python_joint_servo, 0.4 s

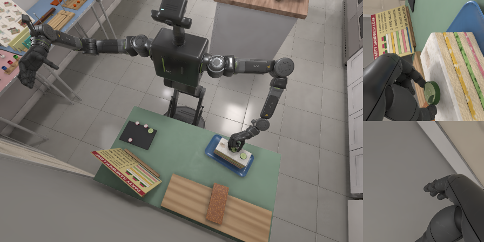R joints 69 73 -17 94 -81 60 -107, 476 -379 1474, 43 88 -18, 90 -43 5, 96, tips 15 -12 123, 21 106 124, 4 106 125, -13 107 122, -28 104 102. L joints 71 109 -107 108 -14 32 17, 310 477 968, 70 10 -71, -16 99 -1, 19, tips 15 -23 124, 15 -71 125, 7 -44 72, -10 -40 64, -21 -40 58. Torso joints 388. Base. Camera 683 306 1993, -38 -17 -91, -37 93 -2
right.servo_j([1.202, 1.272, -0.304, 1.633, -1.408, 1.041, -1.875])
right.gripper.move(0.096)
right.move_thumb(0.015, -0.012, 0.123)
right.move_index(0.021, 0.106, 0.124)
right.move_middle(0.004, 0.106, 0.125)
right.move_ring(-0.013, 0.107, 0.122)
right.move_little(-0.028, 0.104, 0.102)
left.servo_j([1.237, 1.903, -1.872, 1.879, -0.237, 0.552, 0.299])
left.gripper.move(0.019)
left.move_thumb(0.015, -0.023, 0.124)
left.move_index(0.015, -0.071, 0.125)
left.move_middle(0.007, -0.044, 0.072)
left.move_ring(-0.010, -0.040, 0.064)
left.move_little(-0.021, -0.040, 0.058)
torso.move(0.388)
base.move(0.000, 0.000, 0.000)

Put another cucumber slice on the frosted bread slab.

left.servo_j([1.239, 1.889, -1.892, 1.873, -0.230, 0.536, 0.278])
left.gripper.move(0.015)
left.move_thumb(0.015, -0.026, 0.124)
left.move_index(0.015, -0.068, 0.125)
left.move_middle(0.006, -0.044, 0.072)
